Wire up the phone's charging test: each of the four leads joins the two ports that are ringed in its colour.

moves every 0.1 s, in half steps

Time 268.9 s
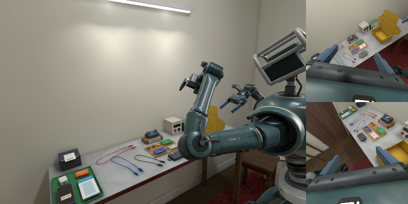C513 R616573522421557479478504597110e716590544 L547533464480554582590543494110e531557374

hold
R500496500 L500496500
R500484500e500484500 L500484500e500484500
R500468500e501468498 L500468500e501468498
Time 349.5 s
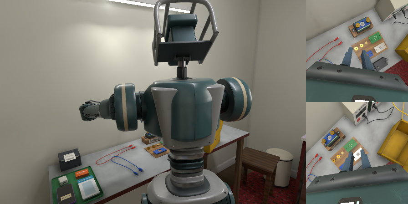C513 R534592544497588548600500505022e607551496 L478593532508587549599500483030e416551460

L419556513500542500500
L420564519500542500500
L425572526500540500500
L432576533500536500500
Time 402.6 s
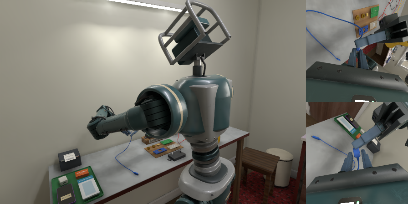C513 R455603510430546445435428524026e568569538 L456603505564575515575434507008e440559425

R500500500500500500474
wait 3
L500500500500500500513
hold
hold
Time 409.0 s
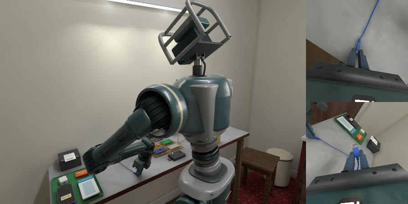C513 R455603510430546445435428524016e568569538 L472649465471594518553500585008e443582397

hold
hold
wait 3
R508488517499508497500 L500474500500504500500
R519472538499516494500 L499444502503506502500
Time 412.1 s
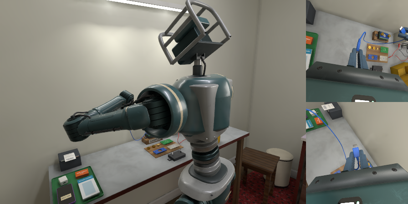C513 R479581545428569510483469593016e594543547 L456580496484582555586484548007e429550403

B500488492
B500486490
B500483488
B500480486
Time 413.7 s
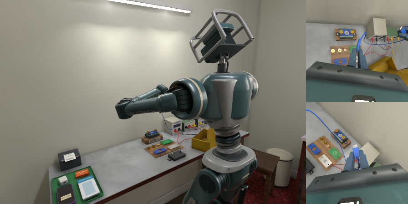C513 R547581590432569527505469595016e658543565 L512580548497582557595484527007e464550463

B499461473
B499461473
B499462474
B500463474
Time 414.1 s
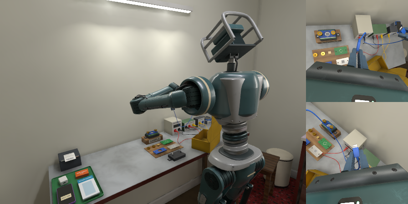C513 R573581602435569532513469594016e682543568 L535580563502582557597484519007e480550482

B500463474
B500464475
B499466477
B499468478
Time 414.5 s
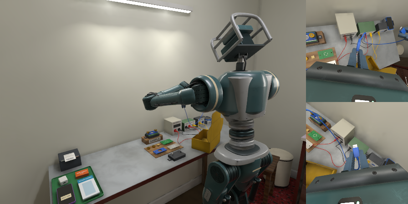C513 R598581611437569537520469593016e704543569 L557580575506582557598484512007e496550499

L498500499501500498500 B500470479
R498500499 B500472480
R500500500498502499500 B500474482
B500477484
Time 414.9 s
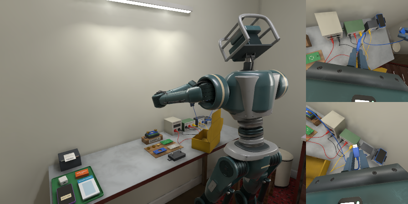C513 R618581617440569541526469591016e721543568 L575580584510582556599484505007e509550511

R498498499 B500479485
L500500500 B500482487
B500484489
B500488492
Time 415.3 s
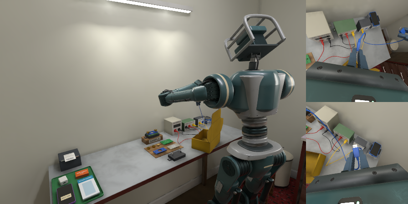C513 R631581620442569543530469590016e733543567 L588580589513582556599484501007e519550519

B500491494
B500494496
hold
hold
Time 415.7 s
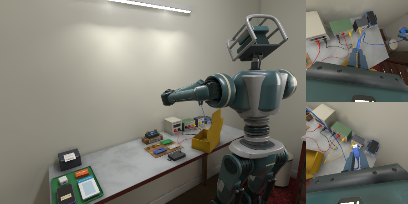C513 R636581621443569544532469590016e736543567 L592580590513582556599484500007e522550521

L498500499
hold
hold
hold
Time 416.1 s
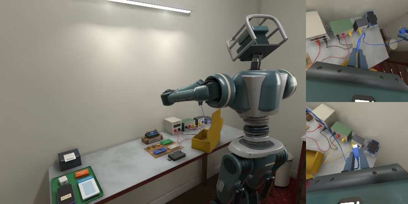C513 R636581621443569544532469590016e736543567 L591580590514582556599484500007e522550521

hold
hold
hold
R494520506496508500500 L501512517
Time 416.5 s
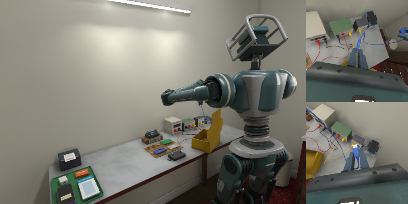C513 R636581621443569544532469590016e736543567 L591580590514582556599484500007e522550521

R488544511492516497500 L501526536499500502500
R479568518488524497500 L502538550499498502500
R476582523485530498500 L500540557501498503500
R474592524483532497500 L501536548
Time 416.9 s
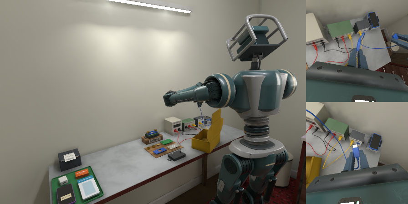C513 R632594625451574546546477586016e728549571 L591587600512582555599485501007e526553525

R473598525482534498500 L501524533
R471600524481536500500e431542521 L499510516500500500500
R470600526481536500500
R471598527483534501500 L500500500
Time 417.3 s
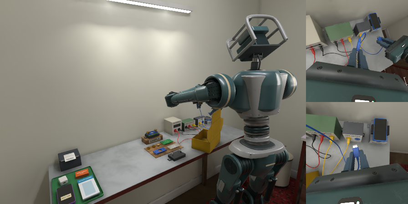C513 R625616631464581546567489573016e713559576 L592591605512583555599485501007e529554526

R473598525482532503500
R474586526483528504500
R479574527489522503500
R484554523493514503500
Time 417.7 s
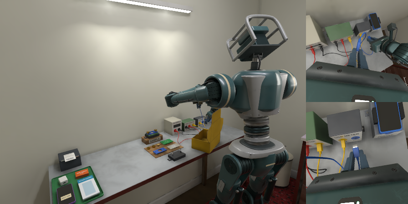C513 R620636636472586542581498558016e697568576 L592591605512583555599485501007e529554526

R489536517496508502500
R494516510
hold
hold
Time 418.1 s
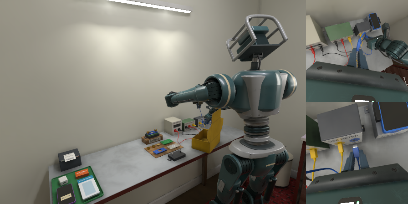C513 R618641639473587541583500555016e692570575 L592591605512583555599485501007e529554526

hold
hold
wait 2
R501500503
R499498506
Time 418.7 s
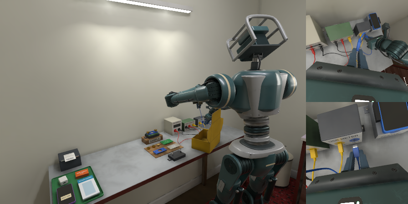C513 R618641639473587541583500555016e692570575 L592591605512583555599485501007e529554526

R495498508
R494498510500502500500
R495498511
R495498508
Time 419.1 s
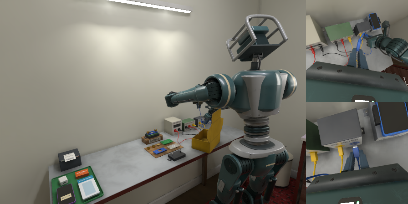C513 R617641641473587541584500554016e690570575 L592591605512583555599485501007e529554526

R495500508
R495500508
R494498510
R493498512
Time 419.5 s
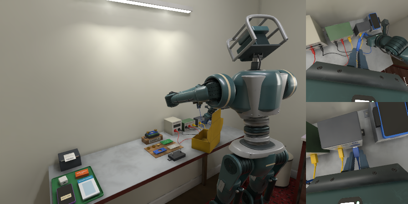C513 R616641642473587541584500554016e687570576 L592591604512583555599485501007e529554526

R491498515
R491498515
R488498519
R487498520
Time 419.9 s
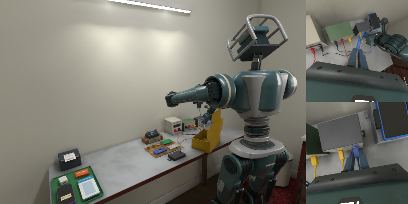C513 R615641643474588540584500554016e685570576 L592591604511582555599485501007e529554526

R499502502500500500500
R499500502502500501500
hold
hold
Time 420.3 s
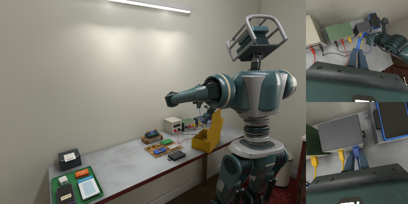C513 R615641643474587541584500554016e685570576 L592591605512583555599485501007e529554526

hold
hold
R500500500500500500500
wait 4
R500500500500500500511 L501502498500510504500
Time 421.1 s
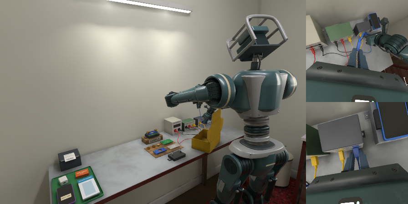C513 R615641643474587541584500554016e685570576 L592591605512583555599486500007e529554526

R501498498 L501502494498524511500
R507480488501498503500 L501504491499536516500
R513458475499494506500 L501506491500544519500
R513436456490488513500 L502506489502548520500
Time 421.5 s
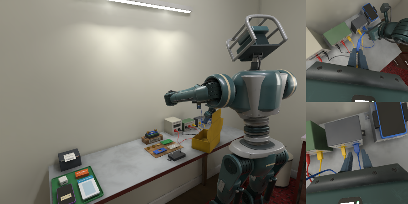C513 R617634639469587539582503557027e692568576 L592592603516585551596498472007e527552526

R506422440479480518500 L500504488503550521500
R493420435471474524500 L501506487505552522500
R480426433467468527503 L501506487508550521500
R475430435464466527500 L500506488511550521500
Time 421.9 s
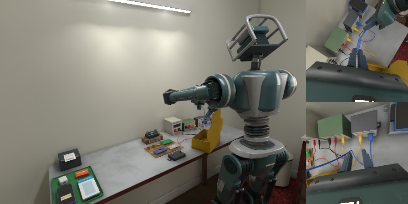C513 R615617625449585512566530569030e705564576 L592593600521585548578515439007e525550525

R473430434463466526500 L499506490512552519500
R473432436462466523500 L500506488513552517500
R473432436459466521500 L500506488516550517500
R473430436458466519500 L500506488518550516500
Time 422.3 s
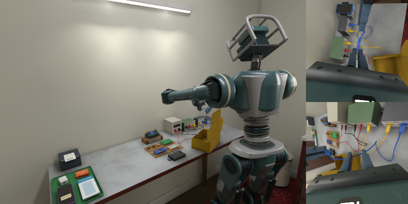C513 R610602611437573474540560569030e704563577 L592594598528583547546532417007e522548522

R473432436459466517503 L502506489518552513500
R473442441463468515500 L500506488519552512500
R474456444468472510500 L500506488521550508500
R474482455475480506500 L500506488522548506500
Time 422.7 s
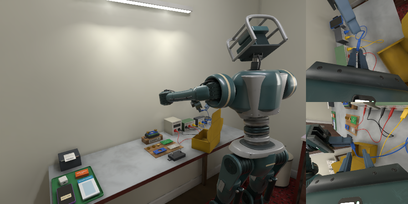C513 R604591599440556443519579558033e694562579 L592596595540579546510547412007e518549517

R475504468485488502500 L502504489520544505500
R486510482 L503504492515534502500
L500504496509522501500e492496490
R500502500500500500500 L499502497504512500500
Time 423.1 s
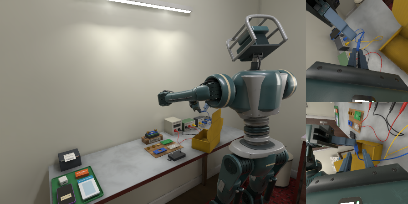C513 R602592595442553438516582555033e689564579 L593596594549575544490555417007e516549514

hold
L500500500
hold
hold
R487510487500500500491
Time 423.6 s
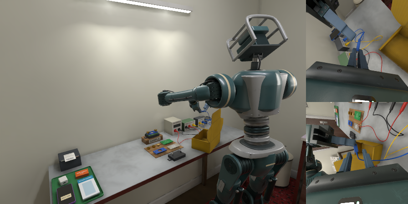C513 R601592595442553438516582555033e689564579 L592597594549575544489555418007e516549514

R475518475499500502489
R477518476
R486512484
hold
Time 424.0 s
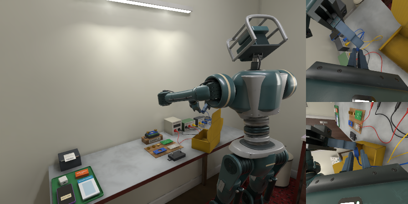C513 R597596591441552438515583554022e688566577 L593596594549575544489555418007e516549514

hold
R500500500
R500500500500500500478
hold
hold
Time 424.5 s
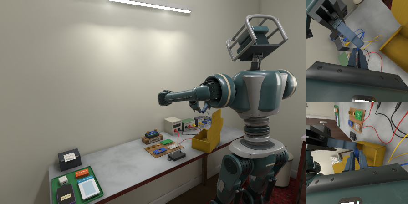C513 R597596591441552438515583554013e688566577 L592597594549575544489555418007e516549514

hold
L500500500500500500513
hold
hold
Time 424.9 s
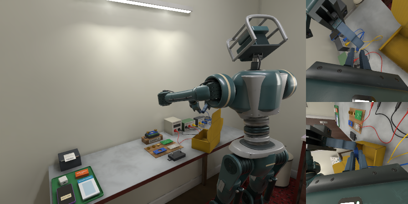C513 R597596591441552438515583554012e688566577 L592597594549575544489555417020e516549514

hold
L497496498500500500514
L493488493
L487482490500500500519
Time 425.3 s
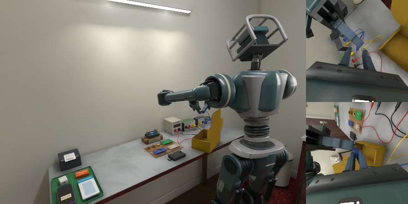C513 R597596591441552438515583554012e688566577 L592595593549575544489555417034e515548513

L487480487
L491486492
L495494497
hold
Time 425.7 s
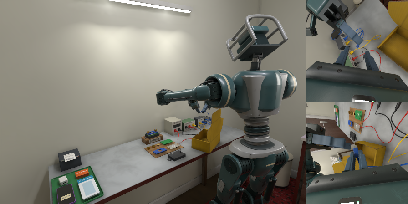C513 R597596591441552438515583554012e688566577 L590592591549575544489555417047e514547511

hold
R514512518508506498500 L490486489497492501497
R531524541519514495500 L480476478492482502494
R549538561528522494500 L478488467485472502500
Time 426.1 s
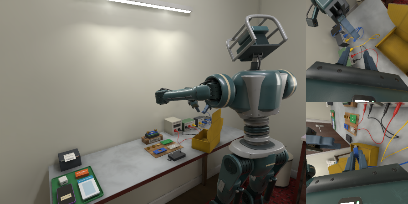C513 R602599597438559447521577561012e692566577 L587589588544577545496552415041e512545509

R559548576531528491500 L483510459480464502500
R566554588535530489500 L488530455477460500500
R568554592537532485500 L491540454475458499497
R570556593539532482500 L491546454476456497500
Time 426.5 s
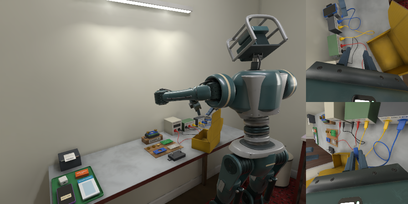C513 R616611616436575480544556571012e705565576 L584596578531585542524536410038e511545506

R571556591538532481500 L491546454477456495500
R571556594536532480500 L490546451476456492500
R571556594535532477500 L492544453476456490496
R571556594535532474500 L492546453477456488500e498516485
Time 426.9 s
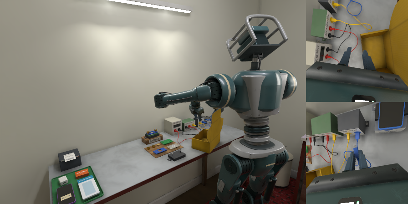C513 R631624636449585516568527568012e711565574 L582606568524590536555518418034e510550503

R568556592532530475500 L492548455479456489500
R553556582528526477500 L492554464480460487500
R536558572523522479500 L494560472484466488500
R514550549515514483500 L497554486489476491500
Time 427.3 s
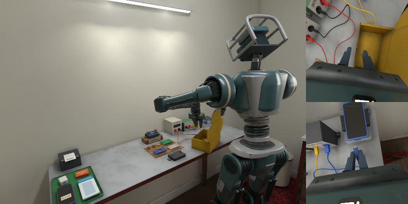C513 R642636653468586540582503558012e706566575 L581618560522593530576502436034e510555499

R498536527508508491500 L500540496494486494500
R494522510 L501522498
R496508502501502498500 L500506500
L500500500500500500500
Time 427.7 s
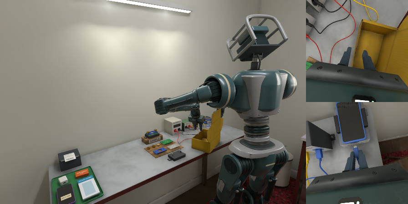C513 R641640655472586543583499555012e699568575 L581622560523593530579500439034e511558498

hold
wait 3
R499500502
R496500507
R495500508499502502500
